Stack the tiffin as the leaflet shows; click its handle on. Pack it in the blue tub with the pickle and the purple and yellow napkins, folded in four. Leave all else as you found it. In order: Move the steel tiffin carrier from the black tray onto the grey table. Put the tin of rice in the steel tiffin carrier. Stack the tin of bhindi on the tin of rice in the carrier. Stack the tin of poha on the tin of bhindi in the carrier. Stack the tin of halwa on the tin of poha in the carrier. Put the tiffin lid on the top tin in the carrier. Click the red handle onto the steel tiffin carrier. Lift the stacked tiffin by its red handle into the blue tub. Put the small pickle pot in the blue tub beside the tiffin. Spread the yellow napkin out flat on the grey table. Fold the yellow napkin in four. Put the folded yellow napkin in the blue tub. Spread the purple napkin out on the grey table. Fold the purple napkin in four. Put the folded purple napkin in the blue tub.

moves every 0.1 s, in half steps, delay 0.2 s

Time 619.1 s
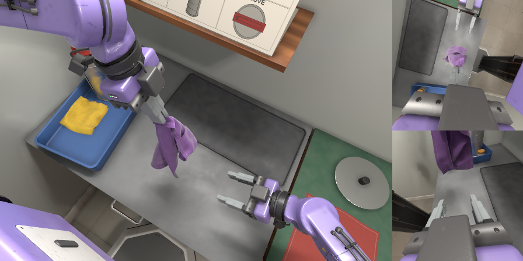C563 R526654286422547541547500589060e586594189 L488599306531594486458500409002e389561329

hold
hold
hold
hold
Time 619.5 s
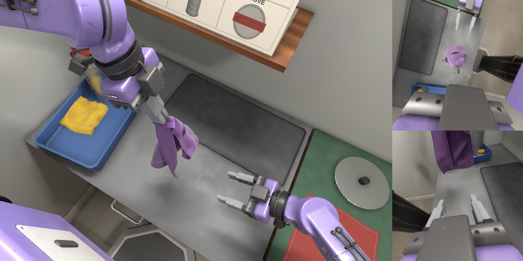C563 R526654286422547541547500589060e586594189 L488599306531594486458500409002e389561329

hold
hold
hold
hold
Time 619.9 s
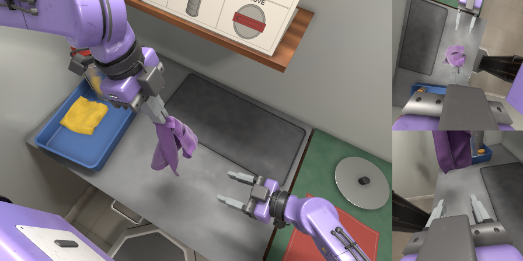C563 R526654286422547541547500589060e586594189 L488599306531594486458500409002e389561329

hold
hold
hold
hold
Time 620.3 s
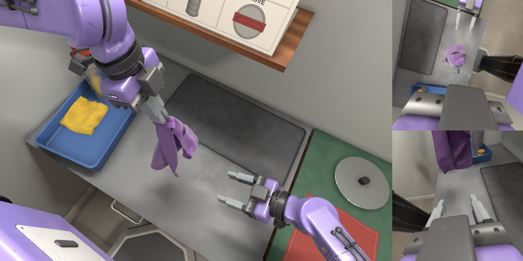C563 R526654286422547541547500589060e586594189 L488599306531594486458500409002e389561329

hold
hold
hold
R498498500500500500515 L500504500
R497494503 L500508500
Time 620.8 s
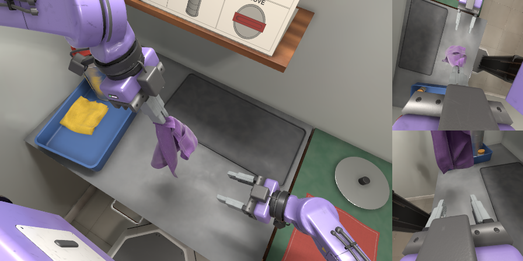C563 R526654286422547541547500589060e586594189 L488599306531594486458500409002e389561329

R495490503 L500516500
R491486504500502502500 L501524498e503516505
R489482505 L501536498
R485476508 L501544498
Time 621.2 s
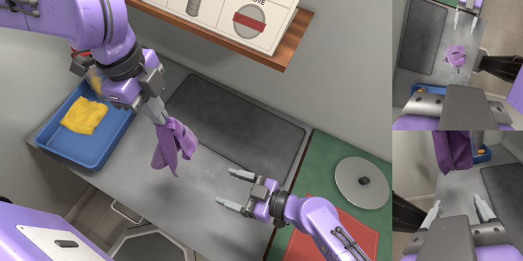C563 R525653286422547541547500588075e586594189 L488600306531594486458500409002e389561329

R486474510502500501500 L502548500500502500500
R484472510 L502552500
R483472508503500503500 L500552500
R481472509 L501554498
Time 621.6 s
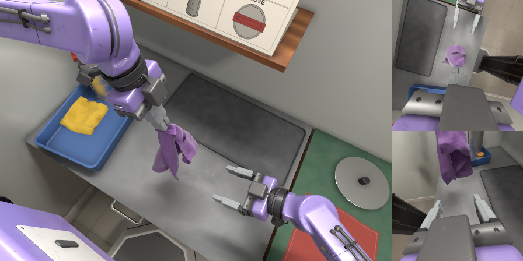C563 R524651287422547542547500588075e586593189 L488606306531594486458500409002e389564330

R481472509 L501552498
R483472508500500502500 L501550498
R485476508 L502544500e503522505
R489480507500500502500 L500536500
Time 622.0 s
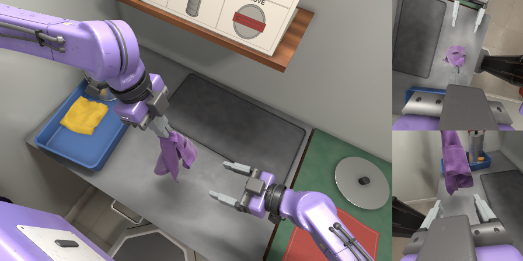C563 R520645289421545542547500588075e587592190 L489616306531594485457500410002e389567331

R491486504 L500526500
R495490503 L500518500
R496494501
hold
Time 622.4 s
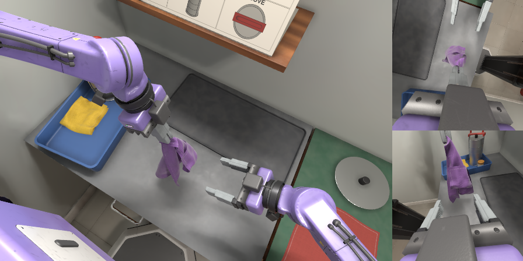C563 R518642290421544542547500588075e587591191 L489622306531594485457500410002e390571332

hold
hold
hold
R500500500500500500493 L500500500500498502500
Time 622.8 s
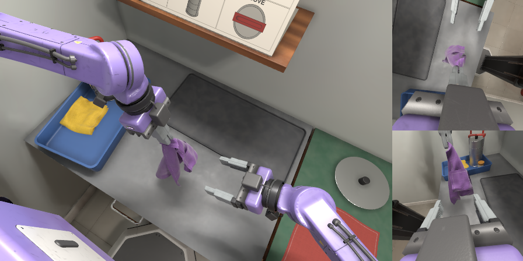C563 R518641290421544542547500588075e587591191 L489623306531594485457500409002e390571332

R500502502 L500500498500496502500
R499506502500500500493 L500498498500490502500
R499508502 L498496499500486502500
R497512503500500500495 L498494499500480502500
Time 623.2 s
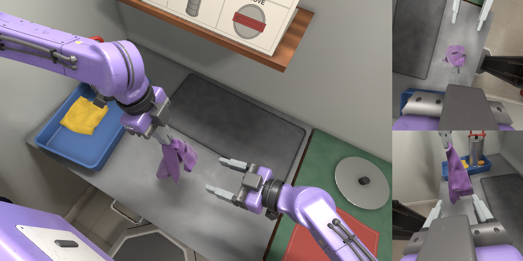C563 R518641290421544542547500588061e587591191 L489623306530594486459500409002e390571332

R497514505 L495494497499476502500
R495516505 L495494497499470502500
R498518507 L495492497499468502500
R498520507 L496492499499466504500
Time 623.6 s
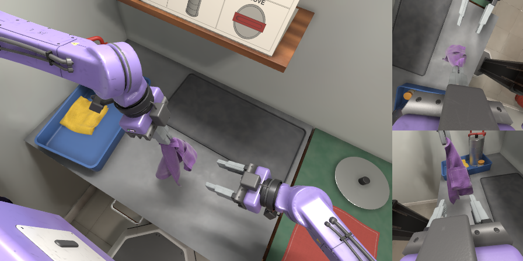C563 R518643291421544542547500588056e587592192 L488623305531595489470499405002e390569332

R498520507 L495492497499464504500e506488499
R495520505500500498500e498514509 L495492497499464504500
R495520505 L495492497499464504500
R498520507 L495492497499464504500
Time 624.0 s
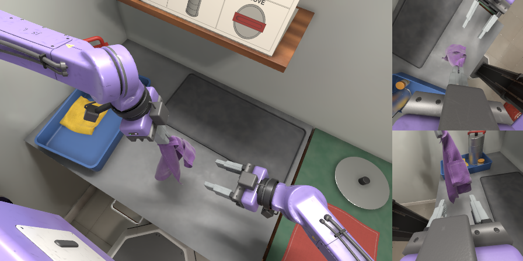C563 R517647292421544542547500588056e587593194 L488621305530595495489498401002e390566331

R498518507 L495492497499464504500
R498518507 L495492495501464504500
R496518507 L493490496501464504500
R498520507500500498500 L493492498501464504500
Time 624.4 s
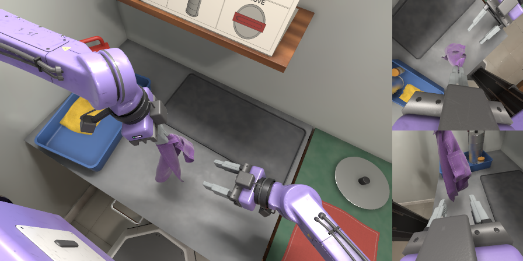C563 R517650293421545542547500588056e586596196 L487620305529596500507498400002e391564331

R498520507 L493490498499464504500
R496520507 L493492498499464504500
R496520507 L493492498499464504500e511478495
R498520507 L495492497499464504500
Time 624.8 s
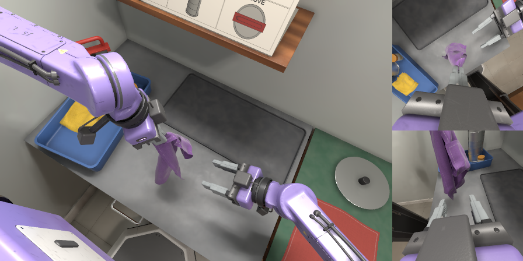C563 R516653294421545542547500588056e586597198 L486619304526596506530498405002e393559330

R497520505500502498500 L495492495499464504500
R497520505 L493492496499464504500
R495520505 L493492496499464504500
R498520507 L493492496499464504500
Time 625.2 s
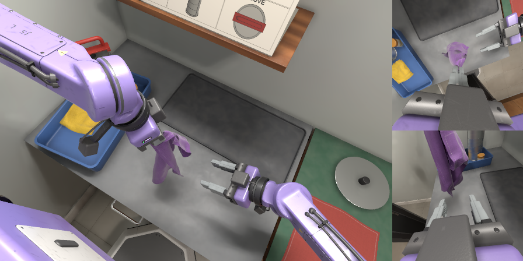C563 R515656296422546542547500588056e586599200 L485617304522597510549498413002e395555329

R498520507 L493490496499466504500e514476490
R498518507 L493492498501466504500
R497516505 L493492498500470502500
R497514505500500498500 L495494497500474502500
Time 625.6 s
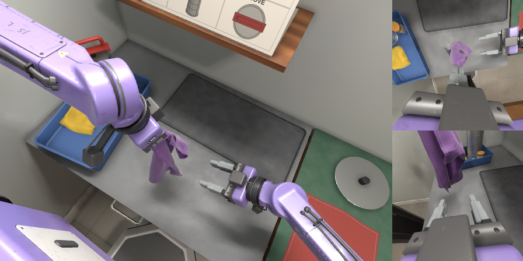C563 R515660297422546542548500588056e585600201 L484616303517598514566499425002e397550327

R497512503 L495494497499478502500
R497508503 L498496499499484502500
R499506502 L498498499500488502500
hold
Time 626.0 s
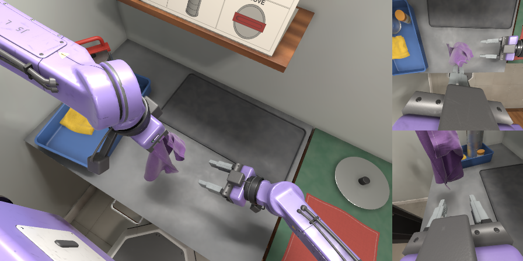C563 R514662297422547542548499588056e585601203 L483615302513598516576500435002e399547325

hold
hold
hold
hold
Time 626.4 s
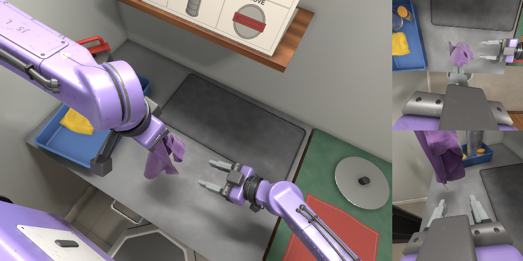C563 R514663298422547542548500588056e585602203 L483615302512598517579501438002e400545324

hold
hold
hold
hold
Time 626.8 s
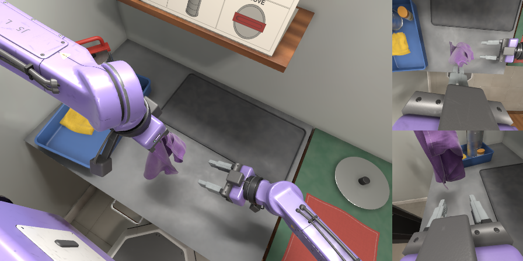C563 R514663298422547542548500588056e585602203 L483615302512598517579501438002e400545324

hold
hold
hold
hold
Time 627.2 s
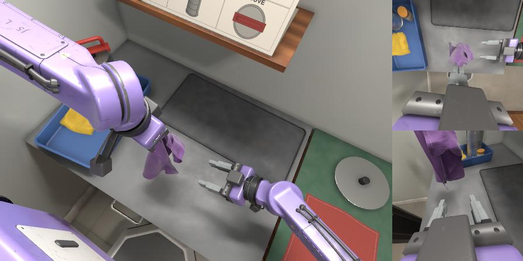C563 R514663298422547542548500588056e585602203 L483615302512598517579501438002e400545324

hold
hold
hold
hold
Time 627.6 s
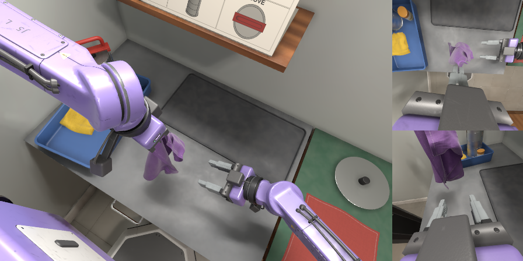C563 R514663298422547542548500588056e585602203 L483615302512598517579501438002e400545324

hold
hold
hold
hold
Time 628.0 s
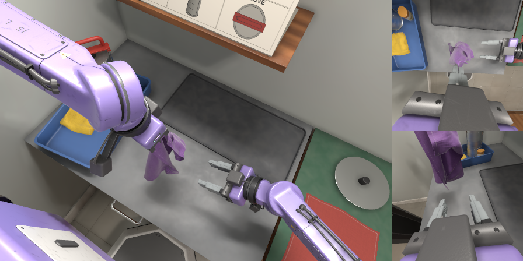C563 R514663298422547542548500588056e585602203 L483615302512598517579501438002e400545324

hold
R494500499500498502493 Le501492504
R487502499501498504500
R475504500501496506497
R467506498504494507500
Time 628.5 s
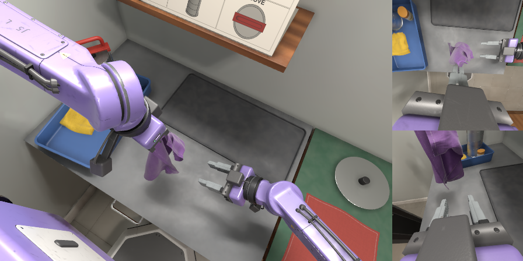C563 R514663298422546542547500588049e585602204 L483615302512598517579501438002e400545325

R458504498505492511500
R452506499505490513500
R452508499505492513500
R453508501507492511500
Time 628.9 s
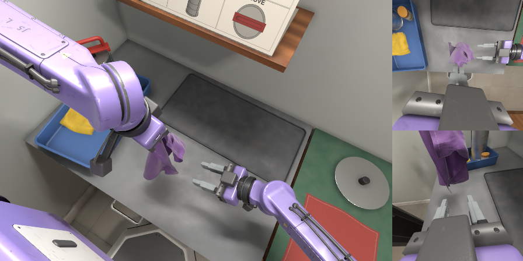C563 R508664297418542540544500590046e583604205 L483615302512598517579501438002e400544325

R455508502504494509500
R458508506
R463510509501498504500
R465510510
